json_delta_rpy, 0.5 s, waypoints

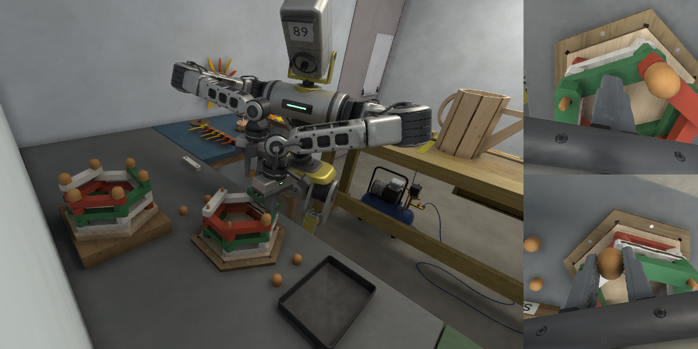R 333 -20 152, 0 0 -100, -26 97 0, 25. L 429 106 115, -1 0 -100, 96 -26 -1, 0. Base. Camera 956 368 553, -76 -43 -48, -53 84 9

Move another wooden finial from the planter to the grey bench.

{"right": {"position": {"x": -44.7, "y": -34.1, "z": -87.2}, "rotation": {"roll": 0.0, "pitch": 0.1, "yaw": 0.0}, "grip": 0.00}, "left": {"position": {"x": 39.7, "y": 11.7, "z": 65.2}, "rotation": {"roll": -0.1, "pitch": -0.1, "yaw": 0.0}, "grip": 0.49}, "base": {"forward": -0.2, "left": 0.1, "turn_left": 0.0}}
